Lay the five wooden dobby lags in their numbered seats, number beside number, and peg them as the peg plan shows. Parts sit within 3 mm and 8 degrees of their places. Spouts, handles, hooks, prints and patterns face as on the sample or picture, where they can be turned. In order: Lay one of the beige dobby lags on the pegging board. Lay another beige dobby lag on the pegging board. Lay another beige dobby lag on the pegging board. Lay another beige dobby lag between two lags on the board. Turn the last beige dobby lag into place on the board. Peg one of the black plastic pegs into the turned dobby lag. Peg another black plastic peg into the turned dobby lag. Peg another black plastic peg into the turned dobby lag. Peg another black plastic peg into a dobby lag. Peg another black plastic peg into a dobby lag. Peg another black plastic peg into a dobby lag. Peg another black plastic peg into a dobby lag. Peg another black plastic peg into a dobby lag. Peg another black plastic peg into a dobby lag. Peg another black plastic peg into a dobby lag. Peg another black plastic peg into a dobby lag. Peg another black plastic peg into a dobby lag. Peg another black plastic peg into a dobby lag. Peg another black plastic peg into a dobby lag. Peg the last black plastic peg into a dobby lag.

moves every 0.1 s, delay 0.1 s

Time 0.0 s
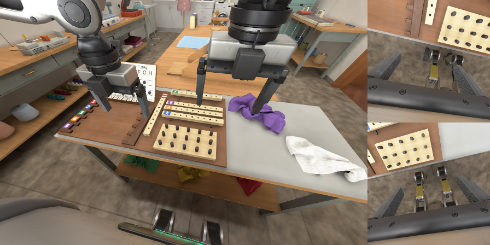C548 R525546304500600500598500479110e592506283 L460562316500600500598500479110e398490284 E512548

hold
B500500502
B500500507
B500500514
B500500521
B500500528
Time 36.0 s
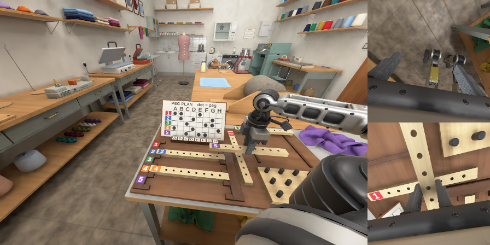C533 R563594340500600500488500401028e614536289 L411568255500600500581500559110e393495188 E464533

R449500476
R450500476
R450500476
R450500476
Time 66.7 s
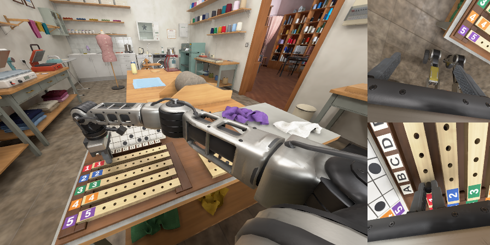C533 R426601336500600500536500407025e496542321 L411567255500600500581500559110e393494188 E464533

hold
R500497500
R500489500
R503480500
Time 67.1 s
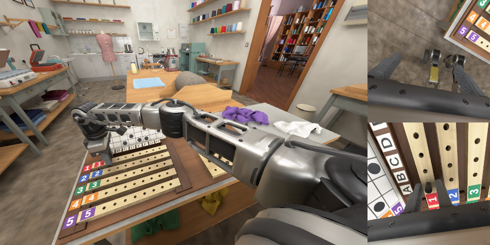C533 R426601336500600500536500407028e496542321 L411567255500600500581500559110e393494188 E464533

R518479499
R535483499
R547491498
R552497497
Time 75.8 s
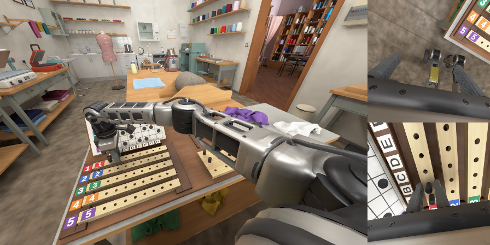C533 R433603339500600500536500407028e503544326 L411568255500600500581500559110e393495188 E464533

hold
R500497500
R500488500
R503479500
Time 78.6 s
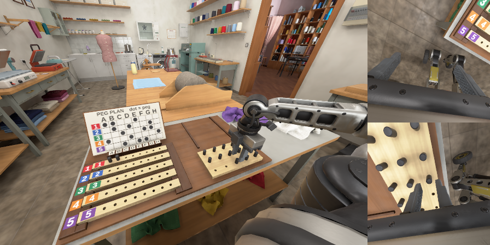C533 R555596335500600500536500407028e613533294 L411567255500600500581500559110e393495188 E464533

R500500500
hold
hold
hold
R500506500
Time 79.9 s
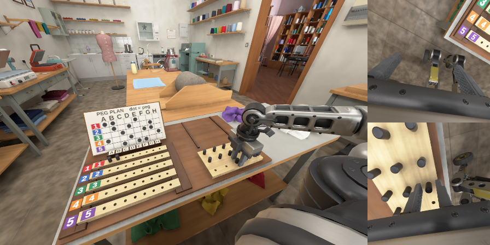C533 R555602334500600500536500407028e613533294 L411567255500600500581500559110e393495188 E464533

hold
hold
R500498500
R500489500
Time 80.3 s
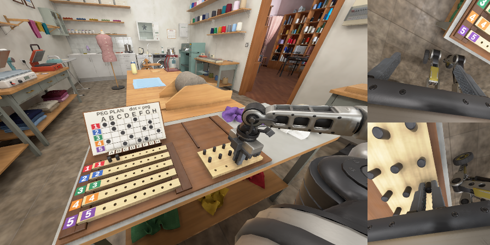C533 R555602334500600500536500407012e613533294 L411567255500600500581500559110e393495188 E464533

R498479500
R487474501
R473475503
R459484505
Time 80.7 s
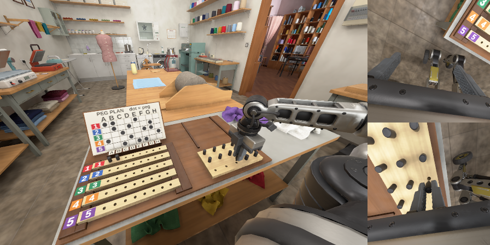C533 R553594335500600500536500407012e612533295 L411567255500600500581500559110e393495188 E464533

R449495506
R446500506
R446501506
R446500506e457504541
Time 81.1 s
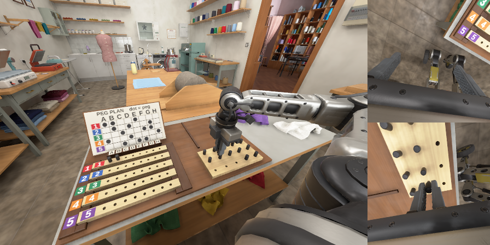C533 R533590337501600500536499407012e600536313 L411567255500600500581500559110e393494188 E464533

R445500506e454501537
R445500507
R446500506
R446500506
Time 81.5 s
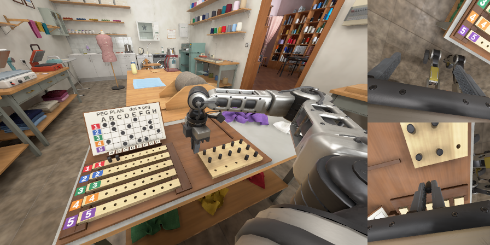C533 R509591340501600500536499407012e580537330 L411568255500600500581500559110e393495188 E464533

R446500506
R446500506
R446500506
R446500506
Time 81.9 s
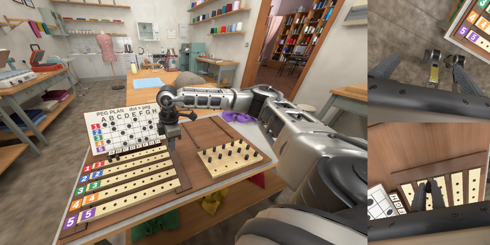C533 R486591342501600500536499407012e557539338 L411567255500600500581500559110e393495188 E464533

R446500507
R447500507
R451503506
R466511504
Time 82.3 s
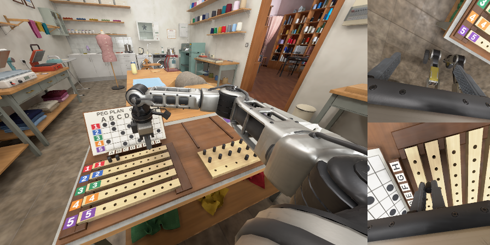C533 R462591345501600499535499407012e534539338 L411567255500600500581500559110e393495188 E464533

R484517503
R495513502
hold
R500501500
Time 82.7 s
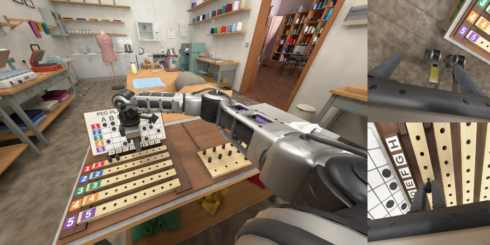C533 R453596346500600500536500407012e524541336 L411567255500600500581500559110e393495188 E464533

hold
hold
hold
R501504500
R501508500
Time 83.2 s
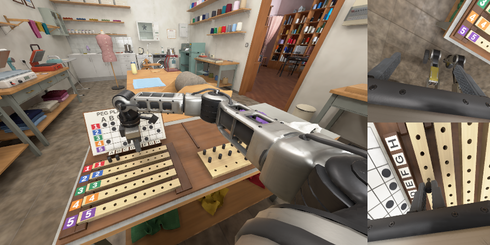C533 R453596346500600500536500407012e524541336 L411567255500600500581500559110e393495188 E464533

R501509500
R500509500
R500510500
R500511500
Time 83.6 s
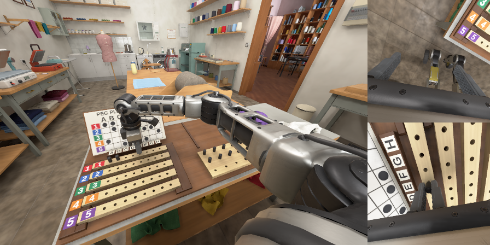C533 R453599346500600500536500407012e524543336 L411567255500600500581500559110e393495188 E464533

R500514500
R501515500
R501513500
R501510500
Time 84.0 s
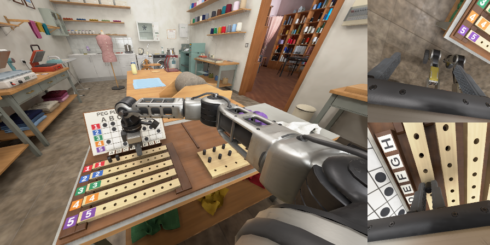C533 R453602347500600500536500407012e524544336 L411567255500600500581500559110e393495188 E464533

hold
hold
R501506500
R501502500500500499516
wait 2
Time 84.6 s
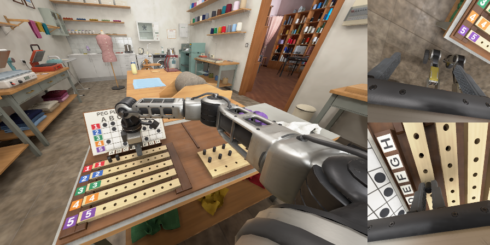C533 R453602346500600500536500407016e524544336 L411567255500600500581500559110e393495188 E464533

hold
R500497500
R500488500
R503478500
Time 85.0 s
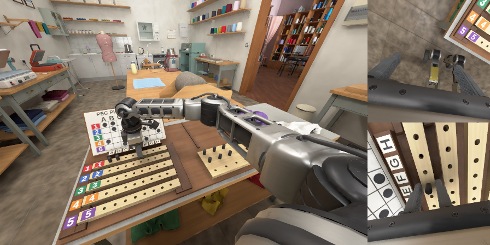C533 R453602346500600500536500407028e524544336 L411567255500600500581500559110e393495188 E464533

R520478499
R539484497
R551493497
R555498497
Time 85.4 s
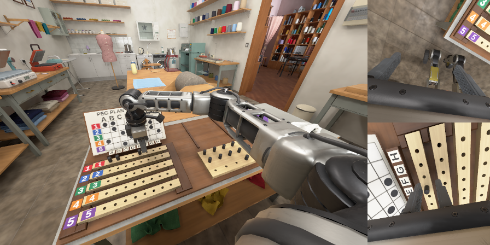C533 R461594346500600501536500407028e533541338 L411567255500600500581500559110e393495188 E464533

R557500496
R558501496
R558501496e558496489
R557501496e555494485
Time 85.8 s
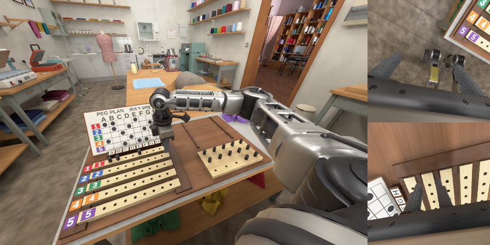C533 R485594344500600501536501407028e557540338 L411567255500600500581500559110e393495188 E464533

R557500496
R556500496
R556500497
R557501497
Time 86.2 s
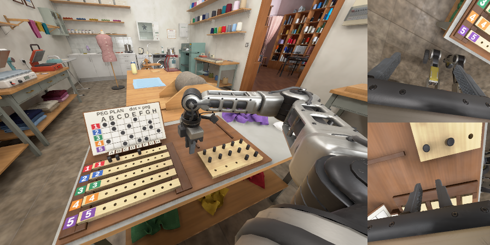C533 R510593343500600500536501407028e581538329 L411567255500600500581500559110e393495188 E464533

R557500496
R557500496
R556500496
R556500497
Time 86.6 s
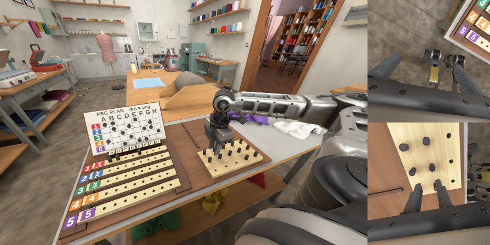C533 R535594341500600500536500407028e601536313 L411567255500600500581500559110e393495188 E464533

R556500497
R554501497e522496456
R543504497
R529507498
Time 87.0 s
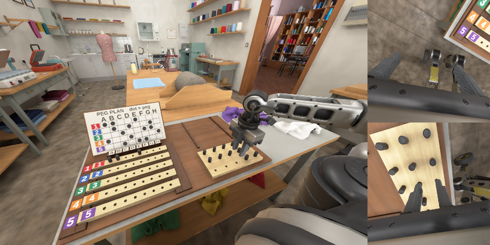C533 R559594339500600500536500407028e613533293 L411568255500600500581500559110e393495188 E464533

R514506499
R504502500
hold
hold
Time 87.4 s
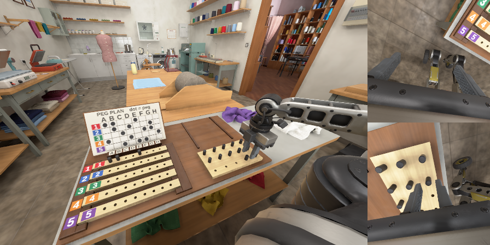C533 R566596339500600500536500407028e615533287 L411568255500600500581500559110e393495188 E464533

R500506500
R500513501
R500515501
R500514500
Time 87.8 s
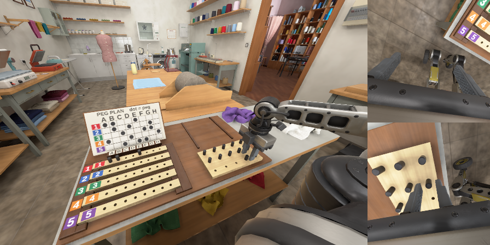C533 R566600339500600500536500407028e615532287 L411568255500600500581500559110e393495188 E464533

R500509500
R500503500
hold
R500499500500500500472
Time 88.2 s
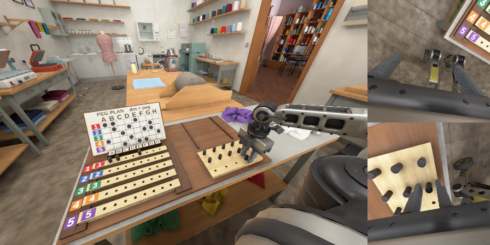C533 R567603339500600500536500407028e615532288 L411568255500600500581500559110e393495188 E464533

hold
R500500500
hold
R500498500
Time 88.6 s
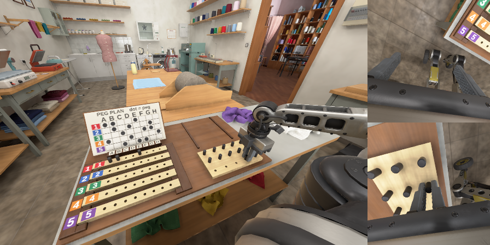C533 R567602339500600500536500407012e615532288 L411568255500600500581500559110e393495188 E464533

R500489499
R497479499
R485474498
R471475498
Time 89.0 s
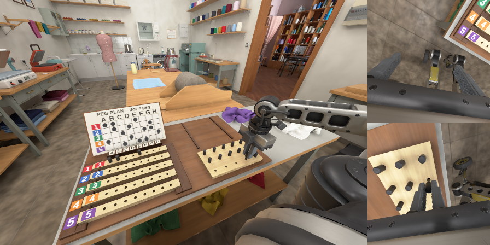C533 R565596339500600500536500407012e615532287 L411568255500600500581500559110e393495188 E464533

R457485497
R448495496
R444500495
R444501495500500501500
